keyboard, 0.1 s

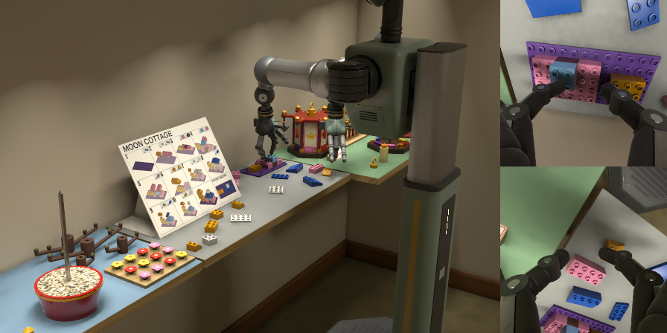R 322 756 2391, 0 100 -1, 3 -1 -100, 33, tips 0 -26 145, 23 103 129, 0 25 147, -23 102 129. L 69 754 2411, 6 99 9, -58 11 -80, 39, tips 0 29 145, 23 -103 129, 0 -28 147, -23 -97 134. Base. Camera 1603, 0 32 95, 100 0 0

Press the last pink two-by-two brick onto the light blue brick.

L> d1 r5 s10 q1 j1 z17 thumb 0 4 0 middle 0 -3 -1
